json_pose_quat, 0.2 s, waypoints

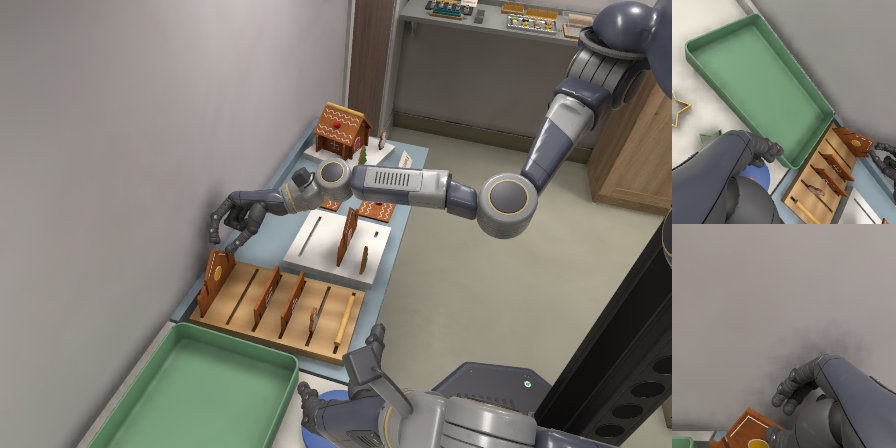R 729 16 112, 44 64 -63, 89 -40 22, 18, tips 15 30 125, 24 64 125, 6 64 125, -10 40 66, -21 39 60. L 490 315 225, 13 -92 -37, -66 -36 66, 96, tips 15 12 123, 21 -106 124, 4 -106 125, -13 -107 122, -28 -104 102. Base. Camera 492 633 722, 4 -75 -66, -99 -10 5
{"right": {"position": [0.729, 0.016, 0.112], "rotation": [0.145, -0.732, -0.527, -0.408], "gripper": 0.018, "thumb": [0.015, 0.030, 0.125], "index": [0.024, 0.064, 0.125], "middle": [0.006, 0.064, 0.125], "ring": [-0.010, 0.040, 0.066], "little": [-0.021, 0.039, 0.060]}, "left": {"position": [0.490, 0.315, 0.225], "rotation": [0.503, 0.786, -0.258, 0.249], "gripper": 0.096, "thumb": [0.015, 0.012, 0.123], "index": [0.021, -0.106, 0.124], "middle": [0.004, -0.106, 0.125], "ring": [-0.013, -0.107, 0.122], "little": [-0.028, -0.104, 0.102]}, "base": [0.000, 0.000, 0.000]}

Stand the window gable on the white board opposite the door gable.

{"right": {"position": [0.731, 0.029, 0.100], "little": [-0.021, 0.039, 0.059]}, "left": {"rotation": [0.503, 0.787, -0.259, 0.248]}}
